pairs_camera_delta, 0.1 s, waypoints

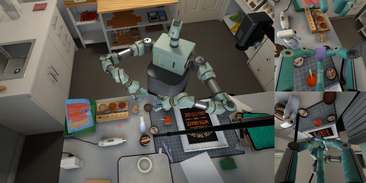R 48 31 1154, 66 56 51, 61 -79 7, 30, tips 0 -23 146, 20 11 146, -20 12 147. L 133 99 1191, -64 20 74, -21 -97 8, 29, tips 0 24 132, 21 -12 133, -17 -9 133. Base. Camera 1280, -7 -53 -84

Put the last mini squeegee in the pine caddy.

R: position x=-1 y=+0 z=+0 rotation rx=-0.2 ry=-0.3 rz=-0.1 thumb thumb_x=+0 thumb_y=+0 thumb_z=+0 index index_x=+0 index_y=+0 index_z=+0 middle middle_x=+0 middle_y=+0 middle_z=+0 | L: position x=-36 y=-27 z=+1 rotation rx=-5.1 ry=-1.1 rz=+8.6 grip=-14 thumb thumb_x=+0 thumb_y=-2 thumb_z=-1 index index_x=-4 index_y=+3 index_z=-2 middle middle_x=+4 middle_y=+1 middle_z=-2 | base forward=+0 left=+0 turn_left=+0.0
